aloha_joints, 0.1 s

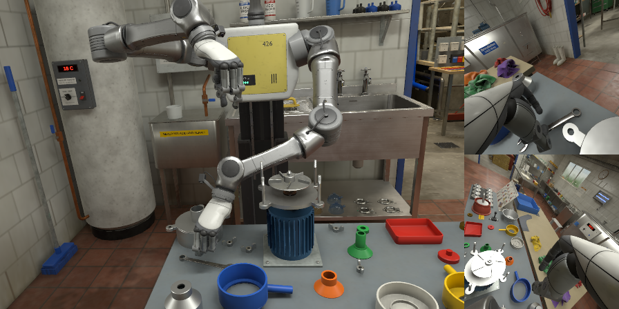R joints 85 54 -65 112 78 -63 35, 654 -54 458, 0 0 -100, 71 71 0, 13, tips 15 30 134, 16 71 135, 7 47 81, -11 44 71. L joints 54 7 -78 67 21 -50 76, 659 -155 48, -5 -16 -99, -96 28 0, 13, tips 16 -30 123, 18 -71 124, 7 -47 80, -11 -44 72. Torso joints 819. Base. Camera 1456 42 602, -94 -12 -32, -10 99 -7
[0.935, 0.126, -1.370, 1.169, 0.375, -0.868, 1.320, 0.12, 0.016, -0.030, 0.123, 0.018, -0.071, 0.124, 0.007, -0.047, 0.080, -0.011, -0.044, 0.072, 1.475, 0.944, -1.139, 1.959, 1.361, -1.107, 0.611, 0.13, 0.015, 0.030, 0.134, 0.016, 0.071, 0.135, 0.007, 0.047, 0.081, -0.011, 0.044, 0.071, 0.819, 0.000, 0.000, 0.000]

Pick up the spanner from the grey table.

[0.918, 0.098, -1.377, 1.092, 0.375, -0.805, 1.303, 0.12, 0.016, -0.030, 0.123, 0.018, -0.070, 0.124, 0.006, -0.047, 0.080, -0.011, -0.044, 0.072, 1.475, 0.944, -1.139, 1.959, 1.361, -1.107, 0.611, 0.13, 0.015, 0.030, 0.134, 0.016, 0.072, 0.135, 0.007, 0.047, 0.081, -0.011, 0.044, 0.071, 0.819, 0.000, 0.000, 0.000]
